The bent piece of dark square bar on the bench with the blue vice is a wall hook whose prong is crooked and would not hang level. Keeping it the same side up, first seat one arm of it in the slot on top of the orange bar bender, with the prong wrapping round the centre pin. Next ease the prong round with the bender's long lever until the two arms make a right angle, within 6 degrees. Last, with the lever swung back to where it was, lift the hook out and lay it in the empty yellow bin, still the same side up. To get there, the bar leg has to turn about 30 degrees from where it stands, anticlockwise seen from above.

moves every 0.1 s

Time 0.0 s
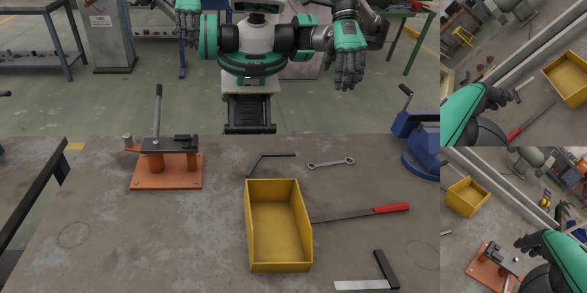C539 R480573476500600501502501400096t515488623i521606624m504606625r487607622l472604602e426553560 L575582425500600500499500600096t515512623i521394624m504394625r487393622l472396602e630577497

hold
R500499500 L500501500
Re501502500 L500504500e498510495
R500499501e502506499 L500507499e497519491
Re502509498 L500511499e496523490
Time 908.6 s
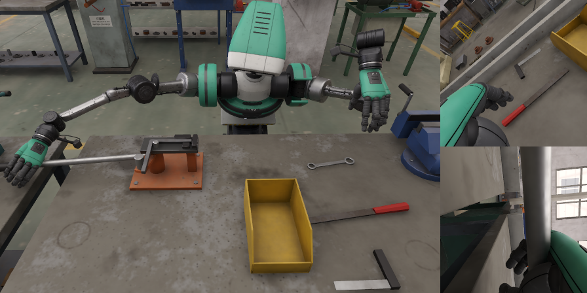C539 R337666407440565453538472412021t516529624i521565625m504565625r488565622l473568609e422631498 L603616426500600500499500600096t515512623i521394624m504394625r487393622l472396602e642634486

hold
hold
hold
hold
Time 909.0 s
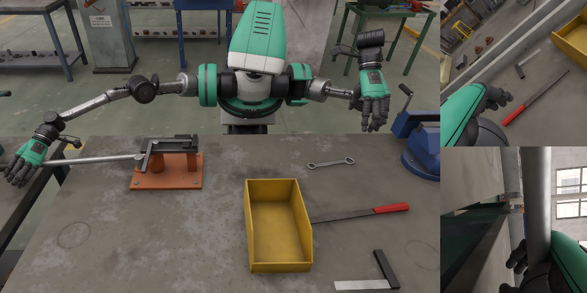C539 R337666407440565453538472412021t516529624i521565625m504565625r488565622l473568609e422631498 L603616426500600500499500600096t515512623i521394624m504394625r487393622l472396602e642634486

hold
hold
hold
hold
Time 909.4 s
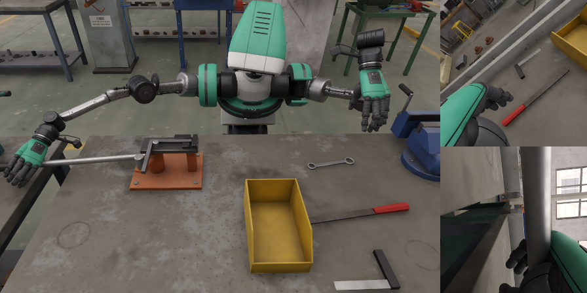C539 R337666407440565453538472412021t516529624i521565625m504565625r488565622l473568609e422631498 L603616426500600500499500600096t515512623i521394624m504394625r487393622l472396602e642634486

hold
hold
hold
hold
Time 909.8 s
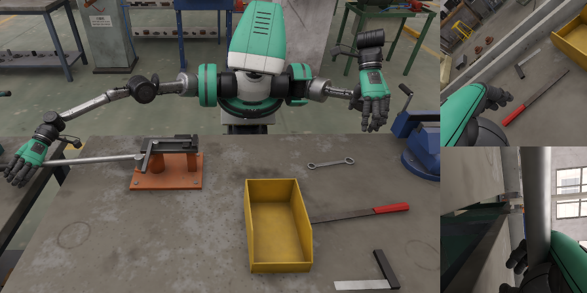C539 R337666407440565453538472412021t516529624i521565625m504565625r488565622l473568609e422631498 L603616426500600500499500600096t515512623i521394624m504394625r487393622l472396602e642634486

hold
hold
hold
hold
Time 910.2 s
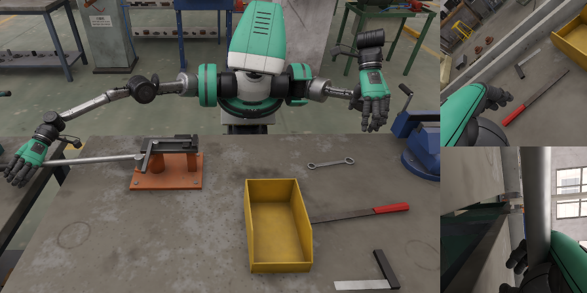C539 R337666407440565453538472412021t516529624i521565625m504565625r488565622l473568609e422631498 L603616426500600500499500600096t515512623i521394624m504394625r487393622l472396602e642634486

hold
hold
hold
hold
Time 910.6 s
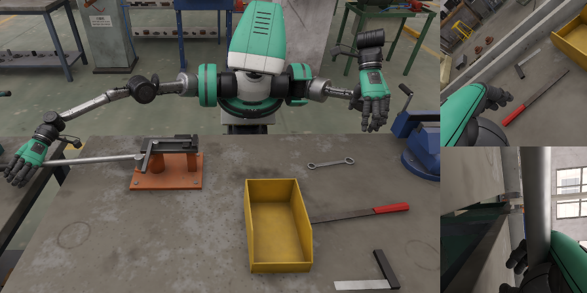C539 R337666407440565453538472412021t516529624i521565625m504565625r488565622l473568609e422631498 L603616426500600500499500600096t515512623i521394624m504394625r487393622l472396602e642634486

hold
hold
Rt500511499
hold
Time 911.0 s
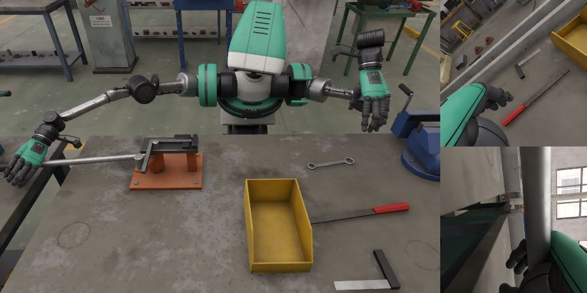C539 R337666407440565453538472412021t516529625i521565625m504565625r488565622l473568609e422631498 L603616426500600500499500600096t515512623i521394624m504394625r487393622l472396602e642634486

hold
hold
Rt500512498
R511498480504504504500
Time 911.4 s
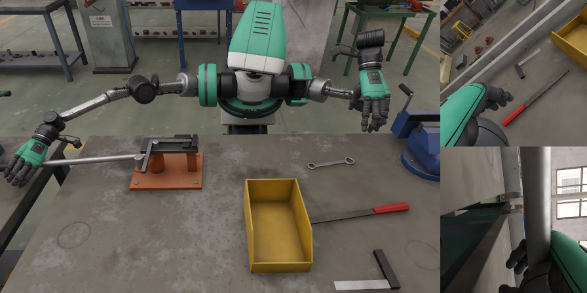C539 R337666407440565453538472412022t516528625i521565625m504565625r488565622l473568609e422631498 L603616426500600500499500600096t515512623i521394624m504394625r487393622l472396602e642634486

hold
hold
hold
hold
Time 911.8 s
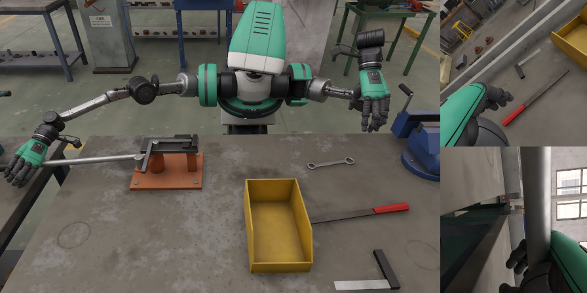C539 R338666407440565453539472412021t516529625i521565625m504565625r488565622l473568609e422632498 L603616426500600500499500600096t515512623i521394624m504394625r487393622l472396602e642634486

hold
hold
hold
hold
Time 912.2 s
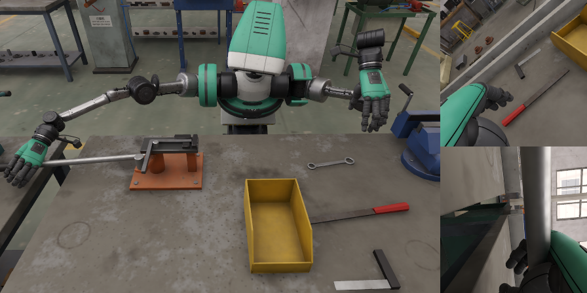C539 R338666407440565453539472412021t516529625i521565625m504565625r488565622l473568609e422632498 L603616426500600500499500600096t515512623i521394624m504394625r487393622l472396602e642634486

hold
hold
Rt500510498
hold
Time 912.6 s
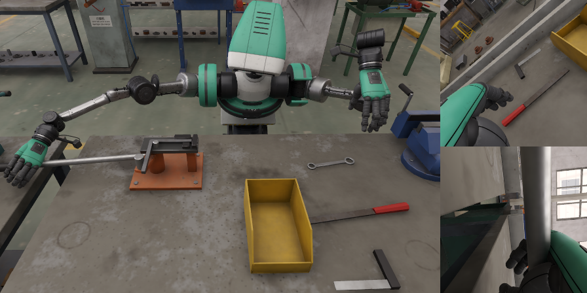C539 R338666407440565453539472412021t516529624i521565625m504565625r488565622l473568609e422632498 L603616426500600500499500600096t515512623i521394624m504394625r487393622l472396602e642634486

hold
R511498481
hold
hold
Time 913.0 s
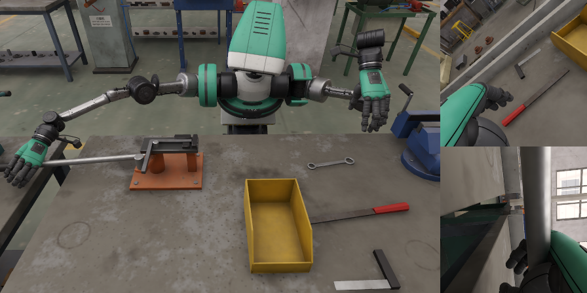C539 R338666407440565453539472412020t516530624i521565625m504565625r488565622l473568609e422632498 L603616426500600500499500600096t515512623i521394624m504394625r487393622l472396602e642634486

hold
Rt499508499
hold
hold
